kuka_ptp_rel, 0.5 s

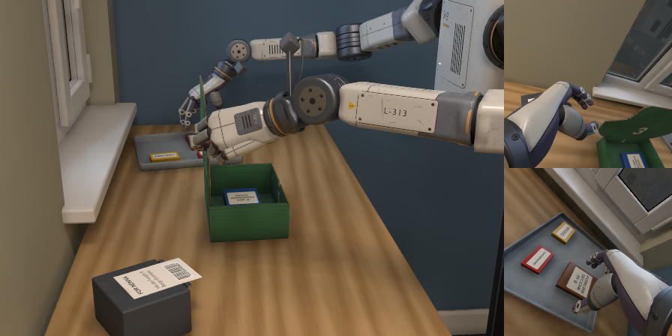R joints 48 59 -46 67 77 -51 -14, 637 -486 67, 0 0 -100, 98 20 0, 86, tips 15 -4 125, 24 97 126, 6 97 125, -10 40 66, -22 39 59. L joints 65 72 -68 108 75 -27 76, 606 245 252, 23 -79 -57, -96 -29 0, 34, tips 15 -22 124, 24 -71 126, 6 -71 125, -10 -40 66, -22 -39 59. Torso joints 740. Base. Camera 620 1270 579, -6 -94 -35, -100 7 0

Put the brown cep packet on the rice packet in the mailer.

R: PTP_REL {A1 -1.08, A2 -3.63, A3 -0.41, A4 -6.20, A5 0.96, A6 3.33, A7 -4.47}
R: GRIP(82.8)
R: SET_thumb({thumb_x -0.1, thumb_y 1.1, thumb_z 0.1})
R: SET_index({index_x 0.0, index_y -1.2, index_z 0.3})
R: SET_middle({middle_x 0.0, middle_y -1.8, middle_z 0.0})
R: SET_ring({ring_x 0.0, ring_y 1.1, ring_z 0.0})
L: PTP_REL {A1 -0.02, A2 0.12, A3 0.01, A4 0.10, A5 0.03, A6 0.06, A7 0.00}
